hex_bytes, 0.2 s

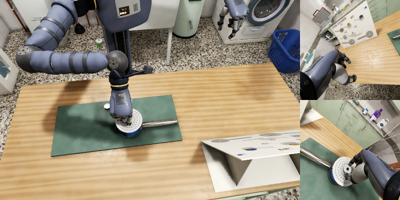R -71 647 337, 0 100 0, 13 0 -99, 15, tips 15 25 124, 15 64 126, 7 45 62, -10 42 56, -22 41 51. L 308 479 640, 0 100 0, -50 0 87, 28, tips 15 -17 125, 15 -76 125, 6 -43 75, -10 -40 66, -21 -39 59. Camera 747, 2 84 55, 100 -2 0

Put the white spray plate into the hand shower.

7FE7FF84F800800800FEF800800800800800800800800800800800800800800800800800800800800800B72800800800800800800800800800800800800800800800
